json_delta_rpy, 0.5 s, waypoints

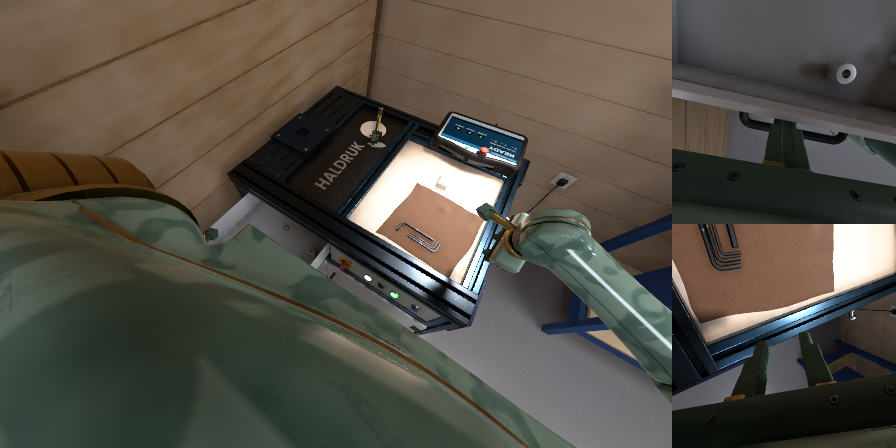R 478 -149 1023, 43 0 -90, 90 -2 43, 33. L 49 443 854, 10 1 -99, 0 -100 -1, 0. Base. Head 34 60. Camera 78 38 1518, 41 28 -87, 57 -82 0

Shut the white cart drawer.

{"right": {"position": {"x": 0.5, "y": -0.4, "z": -0.4}}, "left": {"position": {"x": 67.1, "y": -0.4, "z": 0.5}, "rotation": {"roll": -0.3, "pitch": -6.0, "yaw": 0.1}}, "base": {"forward": 0.2, "left": -0.2, "turn_left": 0.0}}
